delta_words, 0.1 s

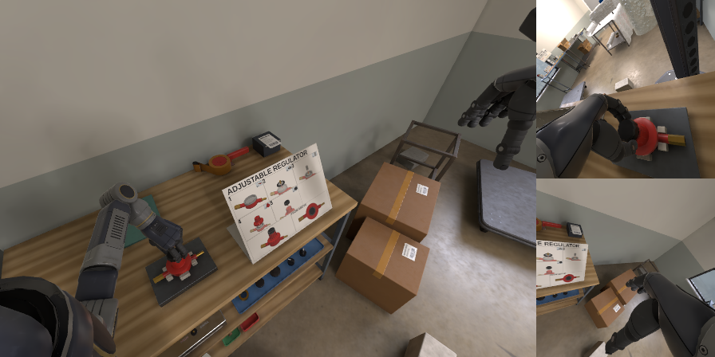R 344 204 302, 0 100 0, 21 0 98, 96, tips 15 -12 123, 21 106 124, 4 106 125, -13 107 122, -28 104 102. L -303 664 341, 0 100 0, -93 0 37, 38, tips 15 -21 124, 24 -73 125, 7 -75 126, -10 -43 56, -22 -42 51. Base. Head 12 44. Camera 780, 0 70 72, 100 0 0

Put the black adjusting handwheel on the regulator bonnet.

R right 0 L left 1 down 1 tipaway 0 open 8t500506500i500495500m500495500r500500501l501501501 B500500500
